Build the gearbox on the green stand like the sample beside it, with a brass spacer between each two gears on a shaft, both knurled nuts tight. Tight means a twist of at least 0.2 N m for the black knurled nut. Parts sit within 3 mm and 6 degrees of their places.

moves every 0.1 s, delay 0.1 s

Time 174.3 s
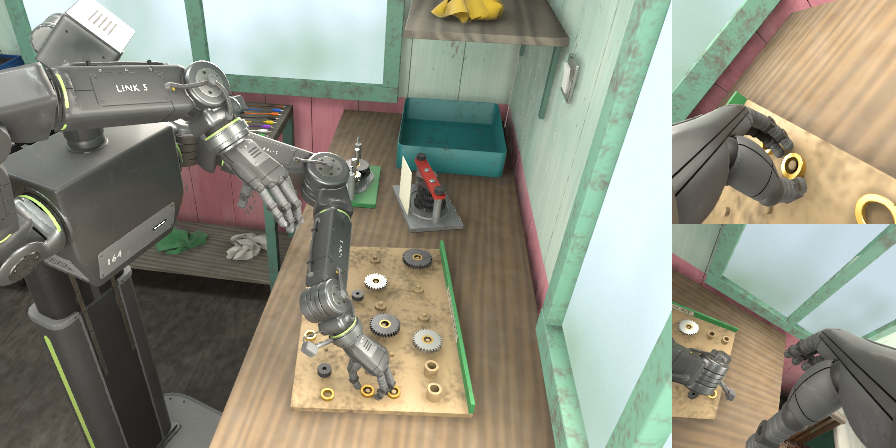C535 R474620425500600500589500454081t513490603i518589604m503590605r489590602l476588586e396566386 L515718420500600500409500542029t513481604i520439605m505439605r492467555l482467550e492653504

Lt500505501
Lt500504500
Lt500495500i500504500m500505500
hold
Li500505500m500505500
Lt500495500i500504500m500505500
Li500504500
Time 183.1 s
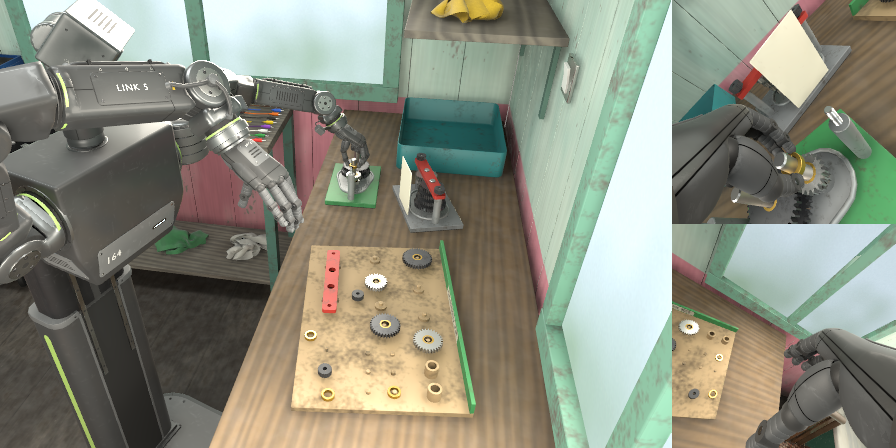C535 R474620426500600500589500454081t513490603i518589604m503590605r489590602l476588586e396567386 L512701607500600500401500514020t512477605i520445605m506445605r492464547l482465543e423636588

L499511500l500500499
Lt501487496m500506498
L499501499t501485496i499507498m500507498
hold
Li499508498
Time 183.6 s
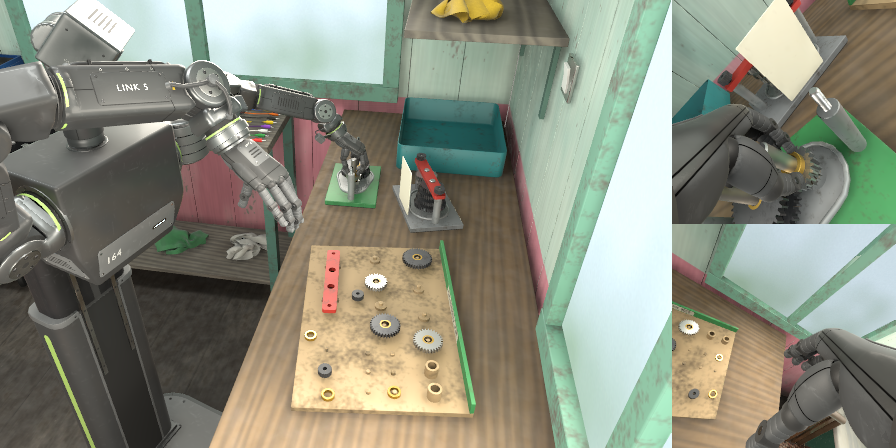C535 R474620426500600500589500454081t513490603i518589604m503590605r489590602l476588586e396567386 L512706608500600500401500514019t513476604i520445605m505445605r492464547l481465543e424638588

hold
Lt501493498i499504499m500503499
L498498499t501500500i499500500m500501500
L498497499t500501500i500499500m500499500
L498496500t500501500i500498500m500498500
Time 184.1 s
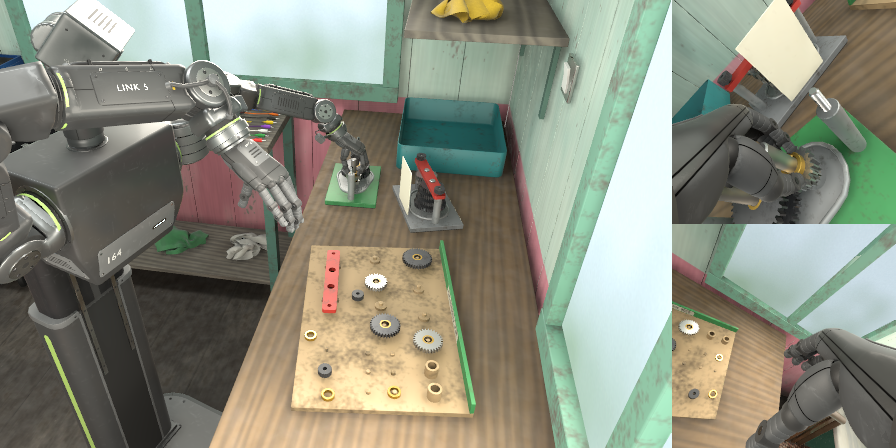C535 R474620426500600500589500454081t513490603i518589604m503590605r489590602l476588586e396567386 L512706607500600500401500514020t513477605i520444605m505445605r492464547l481465542e424638588

L499491500t500501500i500498500m500497500
L499482500t500502500i500497500m500497500
L499472499t500509500i500491500m500492500r500500502l500501503
L498462499t500509500m500492500r500501503
L499460494r500502504l501502505
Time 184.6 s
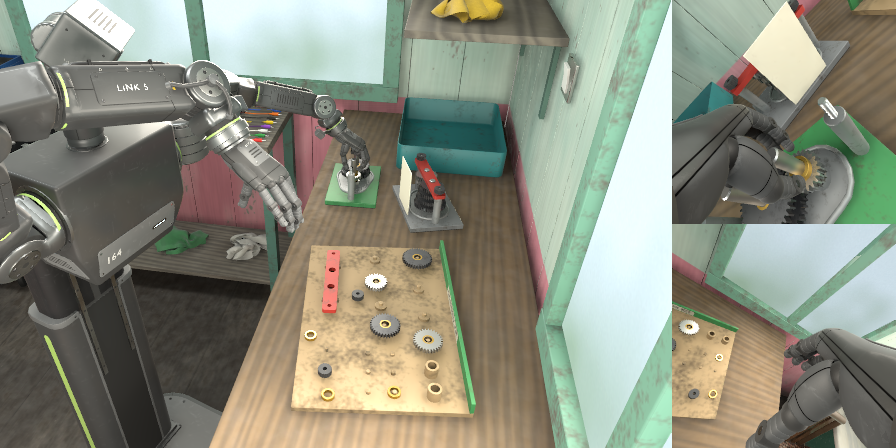C535 R474620426500600500589500454081t513490603i518589604m503590605r489590602l476588586e396566386 L512701608500600500401500514029t513481605i520439605m505440606r492464547l481465543e423636588

L499463486r500501505l501501502
L501473472500501499500
L502483458r500500503l500500501
L503491446500502500500
L504496437r500500502e500486499
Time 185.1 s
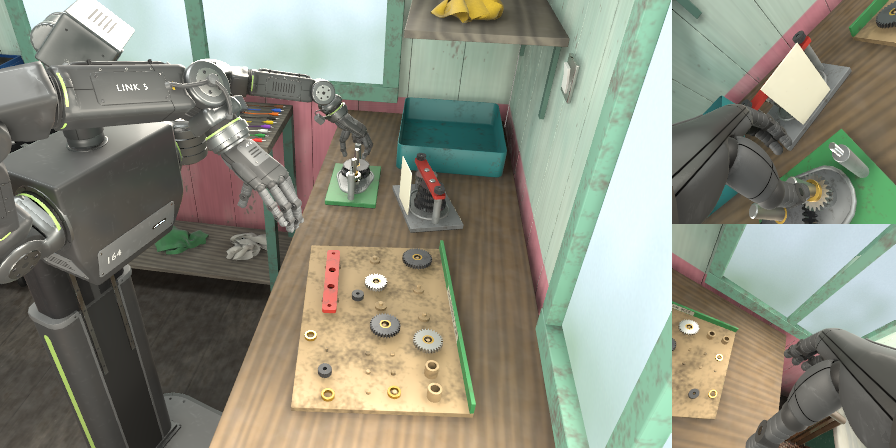C535 R474620426500600500589500454081t513490603i518589604m503590605r489590602l476588586e396566386 L512689601500600501401500514042t513488605i520434605m505434606r492466554l482467547e419630588

L504500431499502500500l500500501e506487499
L504503428499502500500l500500501e509490499
L504504427l501500502e515493499
L504507428499502500500e519496499
L504507428499502500500e525501498
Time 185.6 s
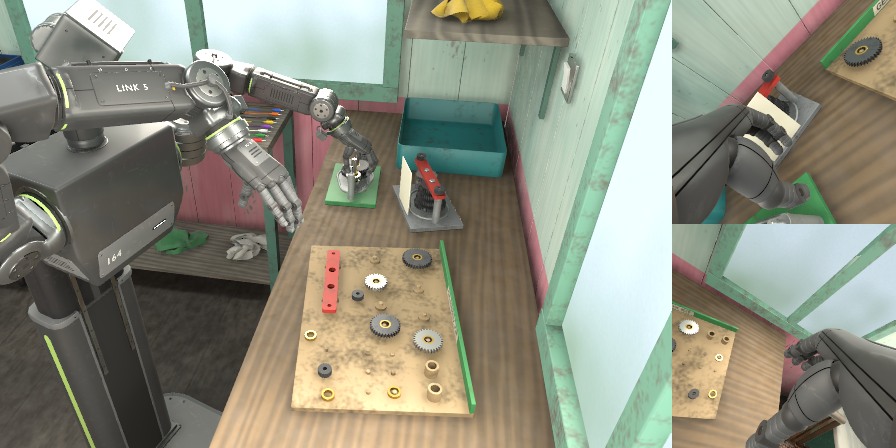C535 R474620426500600500589500454081t513490603i518589604m503590605r489590602l476588586e396567386 L515689574500600501401500516042t513488605i520434605m505434606r492466556l482467549e421625588

L504508428e528506498
L504508428499502499500e533510496
L505508428499502499500e537512495
L505508428e542513492
L505508428500502500500
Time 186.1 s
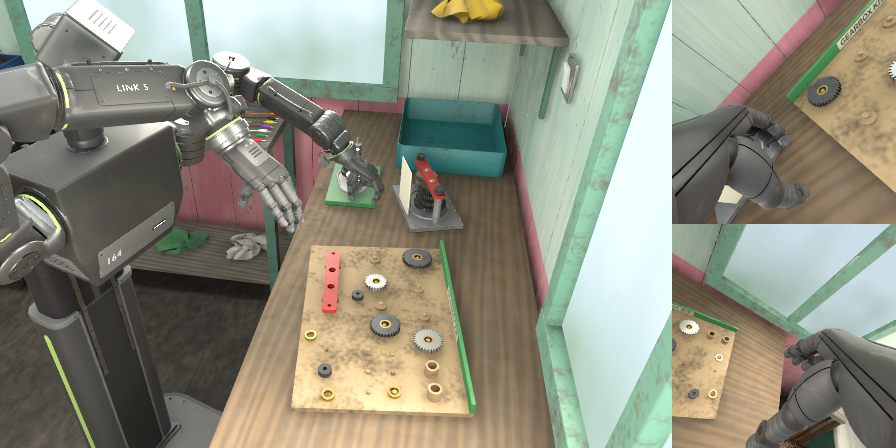C535 R474620426500600500589500454081t513490603i518589604m503590605r489590602l476588586e396567386 L517692545500600500402500519042t513488605i520434605m505434606r492466556l483467550e432627587

L504509429500502500500
L504508429
L504508428
L504508428499502499500
L504508428
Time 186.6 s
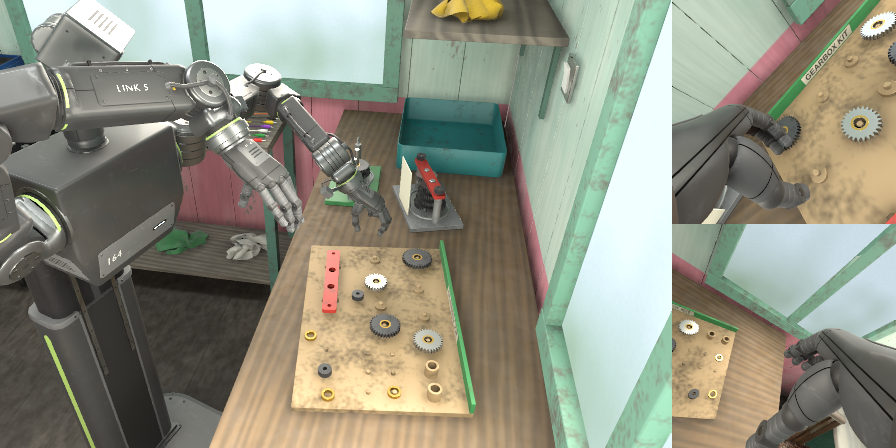C535 R474620426500600500589500454081t513490603i518589604m503590605r489590602l476588586e396567386 L519696516500600500402500521042t513488605i520434605m505434606r492466556l483467550e453632580

L504508429500502500500e555514458
L504508429500502500500
L504508428500502500500
L504508428500502499500
L503508428500502499500
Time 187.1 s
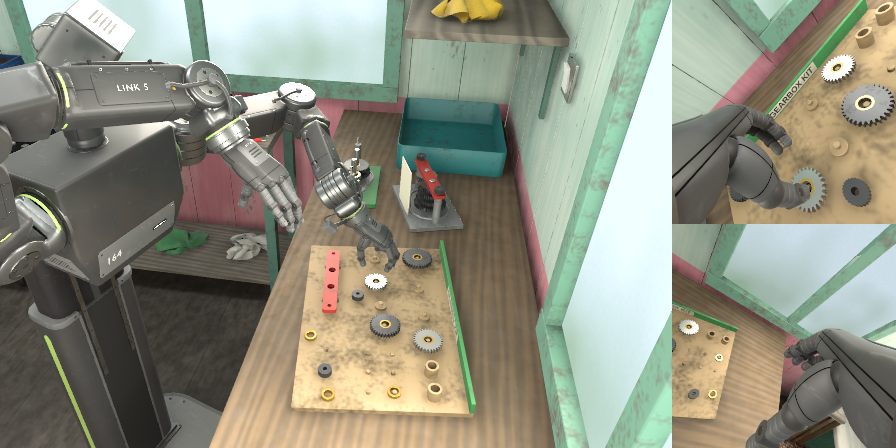C535 R474620426500600500589500454081t513490603i518589604m503590605r489590602l476588586e396566386 L522700488500600500403500524042t513488605i520434605m505434606r492466556l483467550e475638563

L503508429500502499500
L504508429499502500500e531512436
L504508429499502500500
L504508428
L504508428500502499500
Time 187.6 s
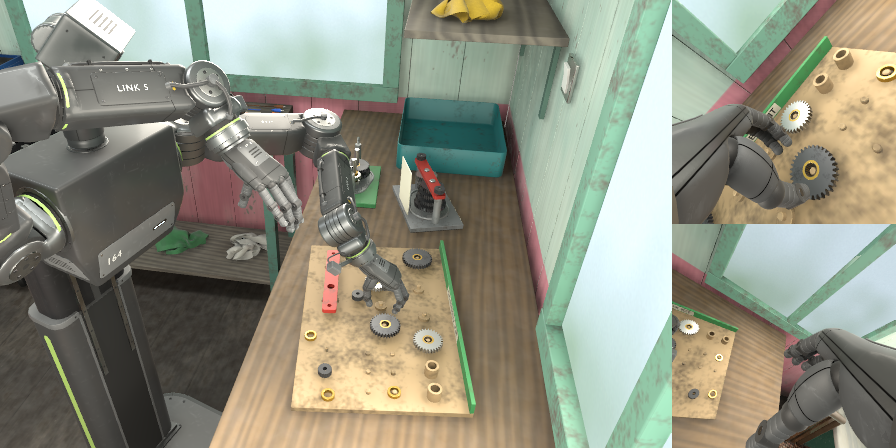C535 R474620426500600500589500454081t513490603i518589604m503590605r489590602l476588586e396567386 L524704459500600500404500526042t513488605i520434605m505434606r492466556l483467550e489644539

L504508429500502499500
L503508432500502499500
L503507437499502499500e501507438
L502506447
L502504460
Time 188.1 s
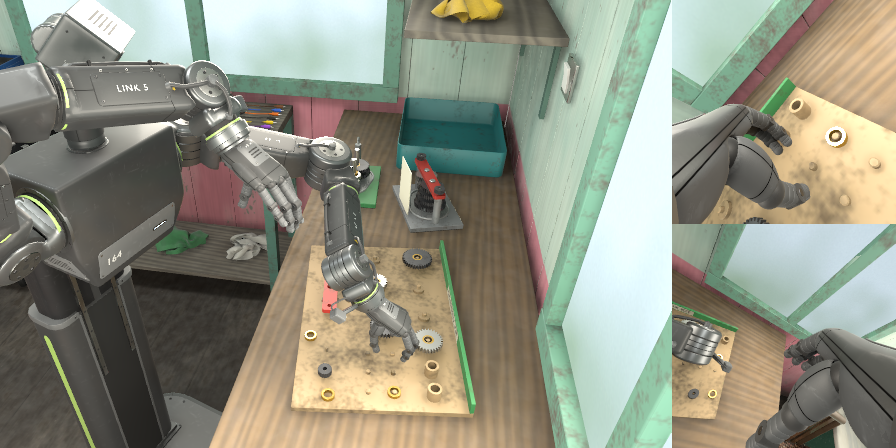C535 R474620425500600500589500454081t513490603i518589604m503590605r489590602l476588586e395566386 L526707431500600501404500529042t513488605i520434605m505434606r492466556l483467550e494649512

L501502474
L501501486
L500500495500501500500
hold
hold
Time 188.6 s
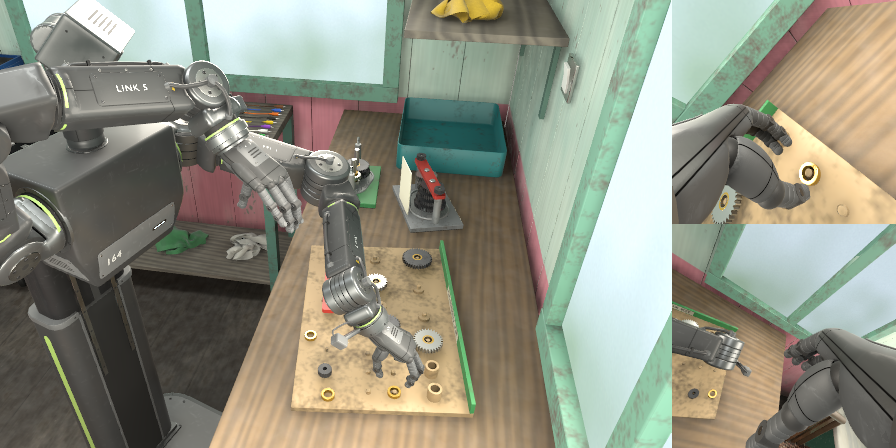C535 R474620425500600500589500454081t513490603i518589604m503590605r489590602l476588586e395566386 L527708419500600500404500529042t513488605i520434605m505434606r492466556l483467550e493650501

hold
L499499500
hold
L499503500t500499500m500501500
L500509500t500491499i500504500m500505499r500500499l500500499
L501516501t500498500i500502501m500503500r500501500l499500500
L501521501t500493499i500503500m500504499l499500500
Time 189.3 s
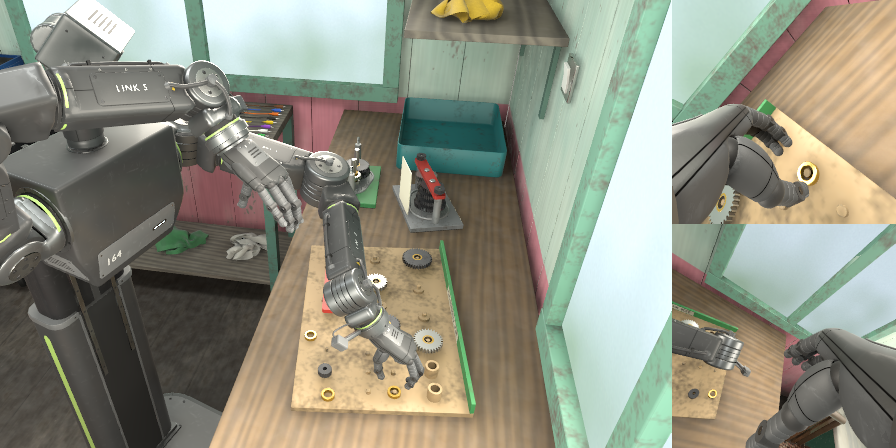C535 R474620425500600500589500454081t513490603i518589604m503590605r489590602l476588586e395566386 L527710419500600500405500530035t513484604i520435605m505436605r492466555l482467550e492650500

L501522501t500502500i500501500m501500500l500500501
L500519500
L499514500r500499500
Lm500499500
L499503501
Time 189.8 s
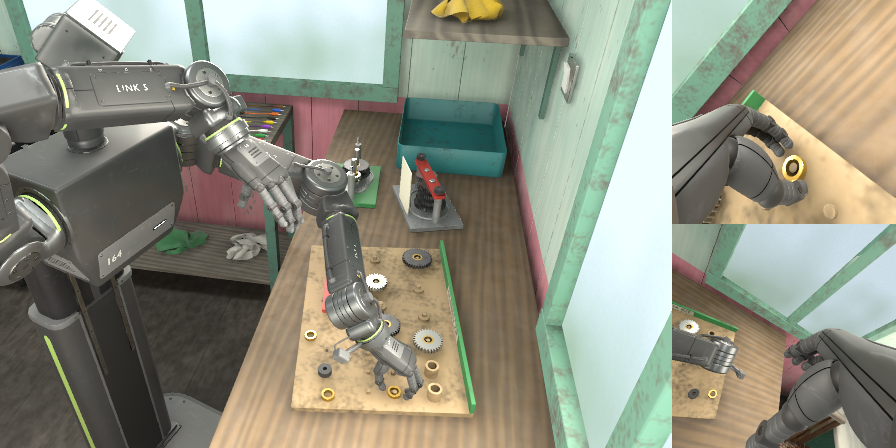C535 R474620425500600500589500454081t513490603i518589604m503590605r489590602l476588586e395566386 L528718419500600500405500530035t513484604i520437605m506437605r492466556l482467550e491655499

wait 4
L499500501
hold
hold
L499500501t500495500i500505500m500504500
hold
Lm500504500
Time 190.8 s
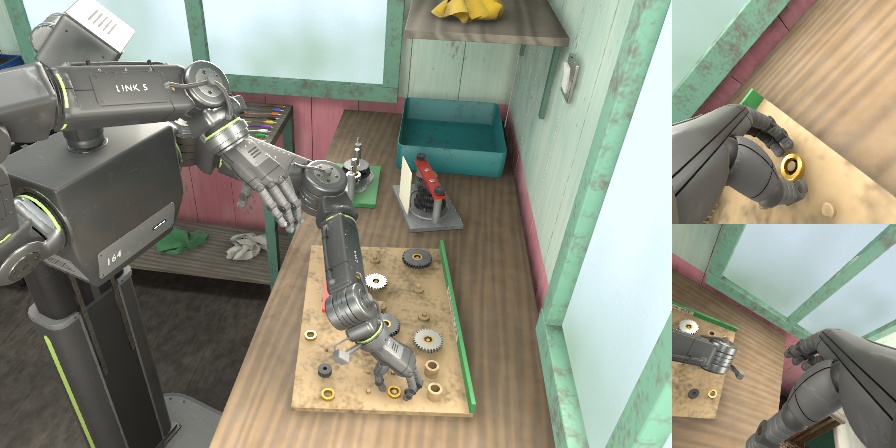C535 R474620425500600500589500454081t513490603i518589604m503590605r489590602l476588586e396566386 L528718419500600500405500530032t513483604i520439605m506438605r492466556l482467550e491655499

Lt500496500i500505500m500504500
Lt500496500i500505500m500504500
Lm500504500
Lt500493498i499503499m500503499
Lt502479493i498510497m499509496r500500498l500500498
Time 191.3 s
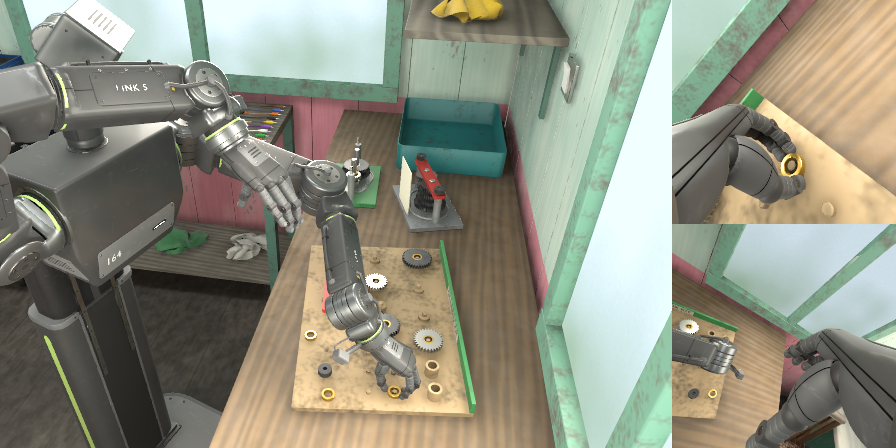C535 R474620425500600500589500454081t513490603i518589604m503590605r489590602l476588586e396566386 L528718420500600500405500530022t513479605i520445605m506444605r492466556l482467550e491655499

Lt504467486i498516494m499514493
Lt503471488i498515495m499514494r500500497l501500498
Lt502477492i498513496m500512496l501499498
Lt502479492i498512496m500511496r500500498
Lt501484494i498509497m500508497r500500498l500500498
